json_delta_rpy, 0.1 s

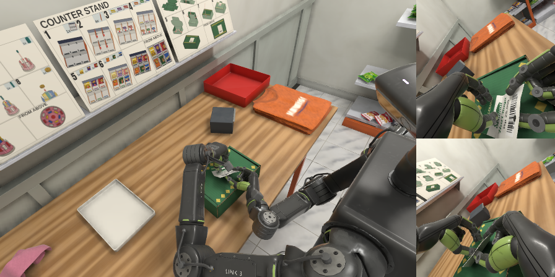R 431 32 117, 98 7 -20, 8 -100 5, 15, tips 18 26 124, 14 70 126, 6 43 74, -10 40 66, -21 40 57. L 500 13 97, 3 -14 -99, -25 96 -14, 22, tips 20 -27 125, 23 -64 125, 6 -64 125, -10 -41 66, -21 -39 60. Base. Camera 94 445 816, 53 -49 -70, -72 -69 -6

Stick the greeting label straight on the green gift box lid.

{"right": {"position": {"x": -2.9, "y": 0.2, "z": 1.0}, "rotation": {"roll": -3.1, "pitch": -0.2, "yaw": 0.8}, "grip": 0.00, "thumb": {"thumb_x": -0.4, "thumb_y": 7.5, "thumb_z": -2.4}, "index": {"index_x": 1.1, "index_y": -6.6, "index_z": -2.2}, "middle": {"middle_x": 0.0, "middle_y": 0.0, "middle_z": -1.6}, "ring": {"ring_x": 0.0, "ring_y": 0.0, "ring_z": -1.6}, "little": {"little_x": -0.1, "little_y": 0.3, "little_z": -1.6}}, "left": {"grip": 0.29, "thumb": {"thumb_x": -1.7, "thumb_y": -0.6, "thumb_z": -0.1}}}
